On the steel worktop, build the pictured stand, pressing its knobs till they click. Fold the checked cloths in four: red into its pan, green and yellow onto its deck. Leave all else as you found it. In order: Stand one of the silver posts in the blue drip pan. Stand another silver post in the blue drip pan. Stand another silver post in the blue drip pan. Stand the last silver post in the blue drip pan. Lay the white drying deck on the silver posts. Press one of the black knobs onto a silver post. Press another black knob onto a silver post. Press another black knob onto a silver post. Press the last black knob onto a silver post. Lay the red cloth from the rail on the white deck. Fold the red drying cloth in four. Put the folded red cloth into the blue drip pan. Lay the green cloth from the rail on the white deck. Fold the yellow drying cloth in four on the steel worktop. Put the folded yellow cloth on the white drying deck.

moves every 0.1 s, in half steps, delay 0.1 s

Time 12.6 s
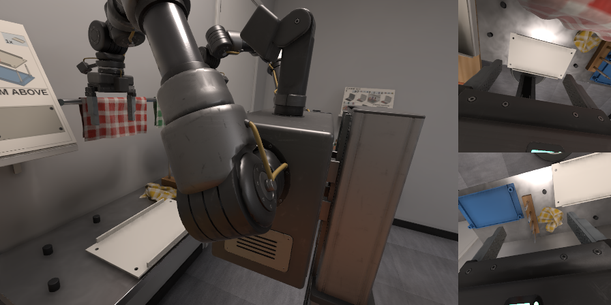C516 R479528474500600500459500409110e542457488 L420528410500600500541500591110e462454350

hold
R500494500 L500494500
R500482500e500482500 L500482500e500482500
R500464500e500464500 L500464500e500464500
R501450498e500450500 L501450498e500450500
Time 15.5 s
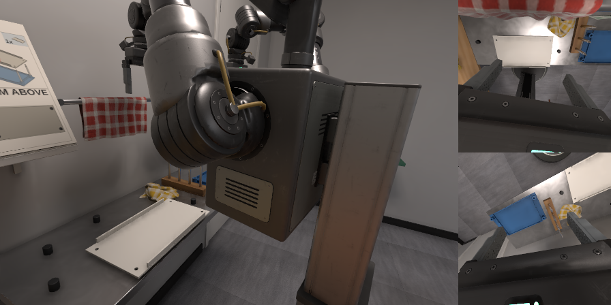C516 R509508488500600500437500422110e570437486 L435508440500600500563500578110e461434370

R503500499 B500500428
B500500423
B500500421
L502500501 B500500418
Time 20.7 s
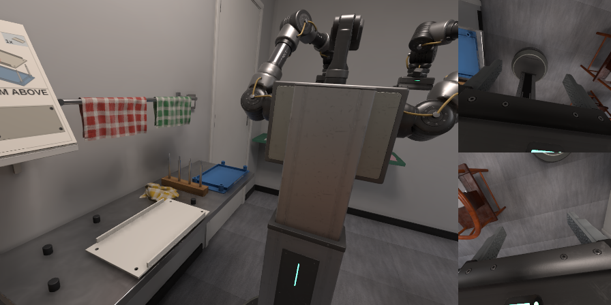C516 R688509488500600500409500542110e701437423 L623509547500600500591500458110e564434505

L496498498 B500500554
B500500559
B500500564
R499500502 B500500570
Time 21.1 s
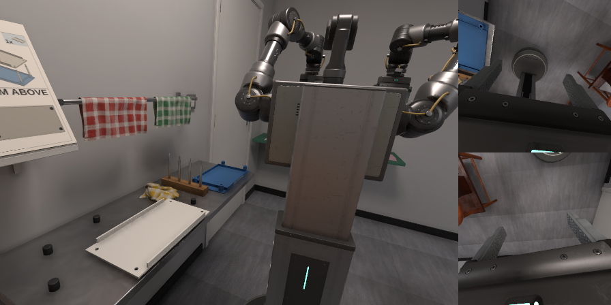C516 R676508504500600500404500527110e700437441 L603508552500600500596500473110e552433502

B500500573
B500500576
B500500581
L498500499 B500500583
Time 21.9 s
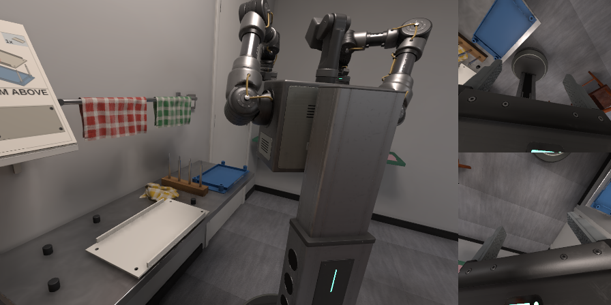C516 R629508539500600500402500481110e679437493 L542508549500600500598500519110e520433482

B500500589
B500500591
R498500499 B500500588
B500500587
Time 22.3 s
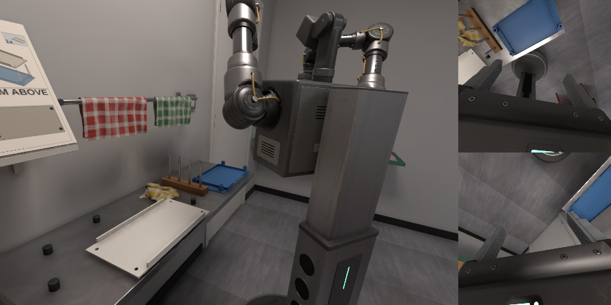C516 R597508548500600500410500457110e658437516 L511508536500600500590500544110e506433465

B500500586
B500500584
B500500581
B500500577
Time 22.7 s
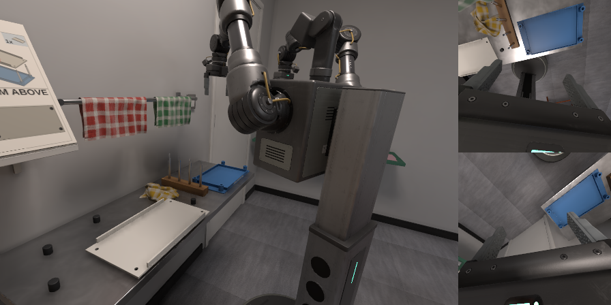C516 R566508549500600500423500436110e632437533 L485508516500600500577500564110e498433446

B500500574
B500500570
R503500499 B500500565
B500500560
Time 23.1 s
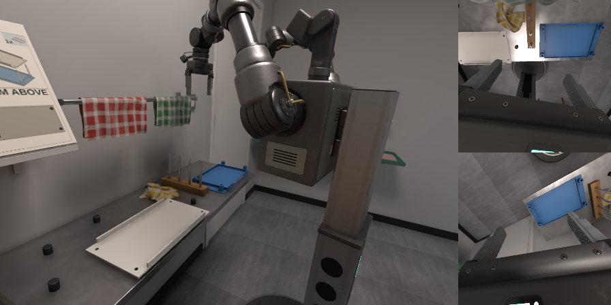C516 R540508544500600500438500421110e607437542 L468508495500600500562500579110e495433428

B500500555
R502498501 B500500550
L502500501 B500500543
B500500537
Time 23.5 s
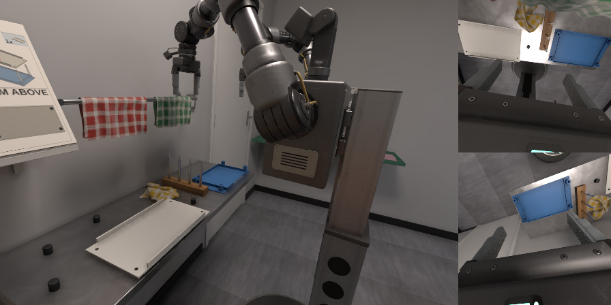C516 R522508537500600500451500413110e588437545 L458508477500600500549500587110e495433415

R502500501 L501500503 B500500530
B500500524
B500500518
R504500502 L501498503 B500500511
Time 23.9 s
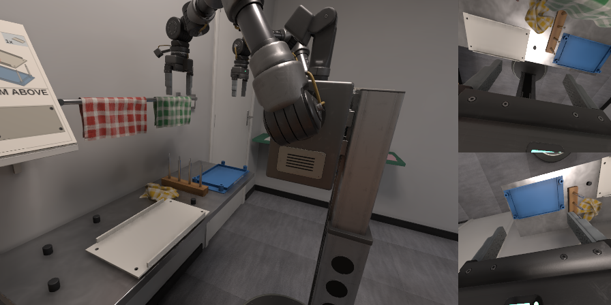C516 R513508531500600500459500409110e576437546 L454508467500600500541500591110e496433408

hold
hold
R502500501500498500500
R497506496500492500500
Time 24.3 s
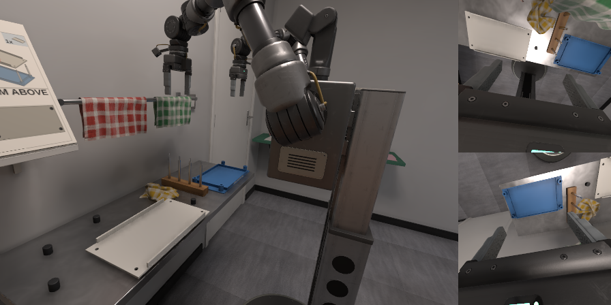C516 R512508531500600500460500408110e574437546 L453508465500600500540500592110e497434406

R495512493502484501500
R489522490502472501500
R488528488504464502500
R486532487504460502500
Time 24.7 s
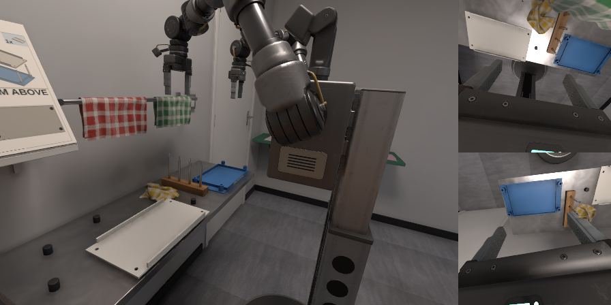C516 R510511530500600501473501404110e573438546 L453508465500600500540500592110e497434406

R486530487503458504500
R486530487501458503500e478520518
R486532487501458503500e476522517
R486532487504458502500
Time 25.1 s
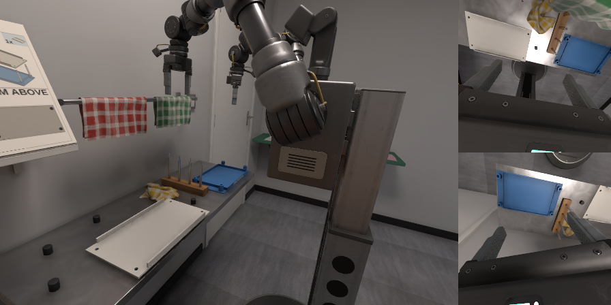C516 R508517527498600502501502400110e569440548 L453508465500600500540500592110e497434406

R485530486504458502500
R485530486504458502500
R485530484501458503500
R486532487501458503500
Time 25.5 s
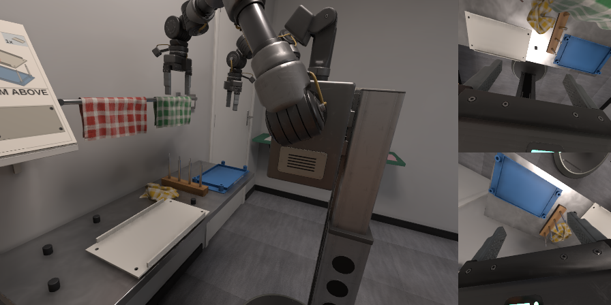C516 R505524524496600504529505405110e565443549 L453508466500600500540500592110e497434406

R486532487503458504500 L500500500
R486532487504458502500
R487530485504460502500e479504497
R486530482504460502500
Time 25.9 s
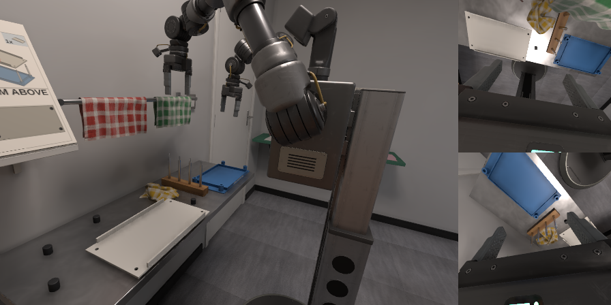C516 R502530522493600504555507417110e561445550 L453508466500600500540500592110e497434406

R486530482505458503500
R485532480505458503500
R485532480505458503500
R485532480506460501500
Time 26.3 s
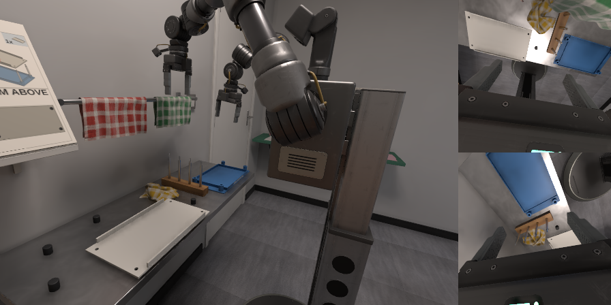C516 R499536518491599505576510436110e555446549 L453508465500600500540500592110e497434406

R486532478508460502500
R486530478508460502500e470504483
R486530478505458503500e471506486
R486530478505458503500
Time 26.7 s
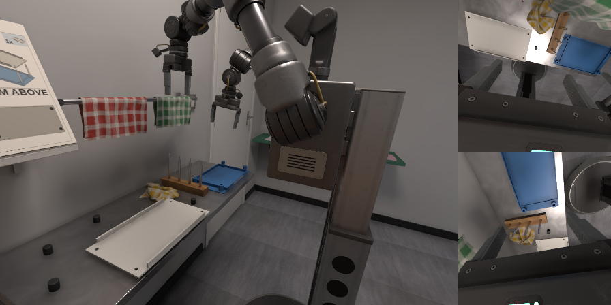C516 R496543514488599507591514460110e549448547 L453508465500600500540500592110e497434406

R486532478505458503500
R486532478507460503500
R484532477508458502500
R484530477508460502500
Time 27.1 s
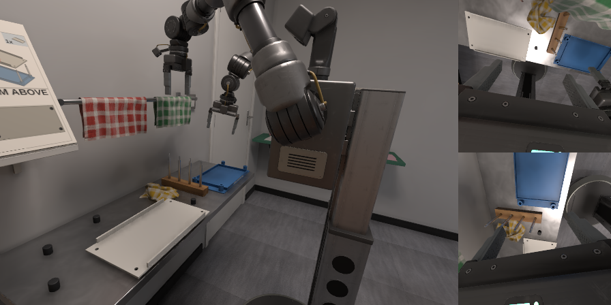C516 R494549510484599507598516489110e542450545 L453508466500600500540500592110e497433406

R484530477506460501497
R486532478505460503500e471514486
R486532478505458503490
R486530478508458502500
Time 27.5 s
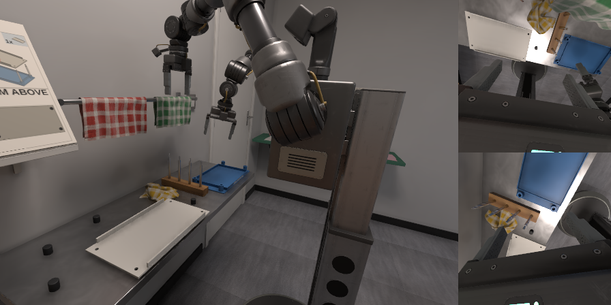C516 R490555505482598507597517517100e536453542 L453508465500600500540500592110e497433406

R486528478510460503491
R486528478512460503500
R486528478512460503490
R486528478513460502500
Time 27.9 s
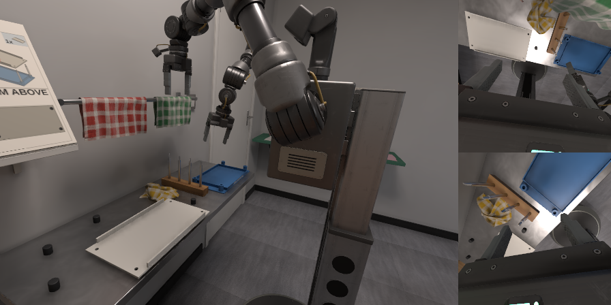C516 R488561501478597508588516544081e529456538 L453508465500600500540500592110e497434406

R486528478511460501491
R486526478510460503500e471514473
R486526478512460503490
R487528476512460503500
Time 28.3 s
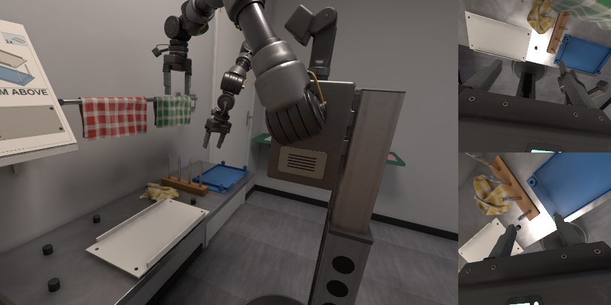C516 R485567497475596509572513568062e523460533 L453508466500600500540500592110e497434406

R489528477513460502490
R486528478513460502500
R486528478513460502491
R486528478510460503500
